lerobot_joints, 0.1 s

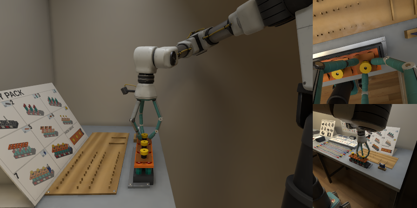R joints 59 73 -87 131 66 -77 -166, 397 -316 94, -1 0 -100, -69 -72 0, 31, tips 0 -22 199, 19 11 199, -19 11 199. Torso joints 515. Base. Camera 404 304 351, -8 -98 -21, -100 7 5
{"j1.pos": 59.3, "j2.pos": 73.1, "j3.pos": -86.6, "j4.pos": 130.8, "j5.pos": 65.9, "j6.pos": -76.7, "j7.pos": -166.0, "grip.pos": 18, "thumb_x.pos": 0.0, "thumb_y.pos": -21.8, "thumb_z.pos": 199.0, "index_x.pos": 18.9, "index_y.pos": 11.2, "index_z.pos": 199.1, "middle_x.pos": -18.9, "middle_y.pos": 11.3, "middle_z.pos": 199.4, "t1.pos": 514.8, "forward.pos": 0.0, "left.pos": 0.0, "turn_left.pos": 0.0}

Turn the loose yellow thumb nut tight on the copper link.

{"j1.pos": 59.2, "j2.pos": 73.0, "j3.pos": -86.5, "j4.pos": 130.7, "j5.pos": 66.0, "j6.pos": -76.7, "j7.pos": -165.1, "grip.pos": 13, "thumb_x.pos": 0.0, "thumb_y.pos": -17.8, "thumb_z.pos": 199.0, "index_x.pos": 15.9, "index_y.pos": 9.2, "index_z.pos": 199.1, "middle_x.pos": -14.9, "middle_y.pos": 8.3, "middle_z.pos": 199.4, "t1.pos": 514.8, "forward.pos": 0.1, "left.pos": 0.0, "turn_left.pos": 0.0}
